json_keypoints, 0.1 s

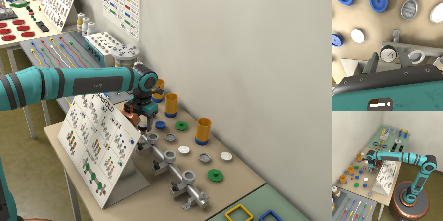R 495 -387 91, 0 0 -100, -41 -91 0, 54. Base. Camera -438 -614 901, 79 12 -61, 19 -98 5
{"arm": {"points": [494.9, -386.5, 210.9, 509.9, -353.4, 90.7, 479.8, -420.5, 91.0]}, "base": [0.0, 0.0, 0.000]}

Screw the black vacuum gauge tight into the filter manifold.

{"arm": {"points": [494.8, -386.3, 210.8, 510.2, -353.2, 90.7, 479.4, -420.0, 90.9]}, "base": [0.1, 0.0, 0.000]}
